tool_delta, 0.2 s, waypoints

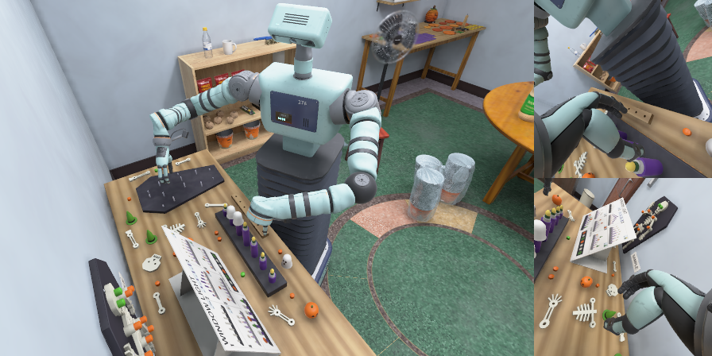R -380 707 849, 0 100 0, -5 0 -100, 45, tips 12 11 104, 20 68 105, 5 68 105. L -25 800 687, 0 100 0, 12 0 -99, 57, tips 12 -4 104, 20 -74 106, 5 -74 105. Base. Camera 957, -1 65 76, 100 2 0

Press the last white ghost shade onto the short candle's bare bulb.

R500500500500500500501t500499500i500500500m500500500 L529524515500501518501t500500500i500501500m500501500 B500500500
